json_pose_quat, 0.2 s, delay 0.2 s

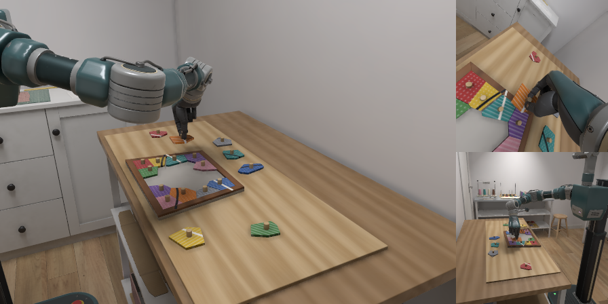R 512 -45 89, 1 -1 -100, 2 100 -1, 2, tips 15 34 125, 16 57 126, 7 43 69, -10 41 61, -21 40 56. Base. Camera 169 -1063 460, 41 83 -38, 90 -44 -1
{"arm": {"position": [0.512, -0.045, 0.089], "rotation": [0.003, 0.009, 1.000, -0.004], "gripper": 0.002, "thumb": [0.015, 0.034, 0.125], "index": [0.016, 0.057, 0.126], "middle": [0.007, 0.043, 0.069], "ring": [-0.010, 0.041, 0.061], "little": [-0.021, 0.040, 0.056]}, "base": [0.000, 0.000, 0.000]}

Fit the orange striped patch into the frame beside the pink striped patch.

{"arm": {"position": [0.483, -0.125, 0.072], "rotation": [-0.001, -0.174, 0.985, -0.003], "gripper": 0.000, "thumb": [0.016, 0.038, 0.124], "index": [0.016, 0.053, 0.124]}}
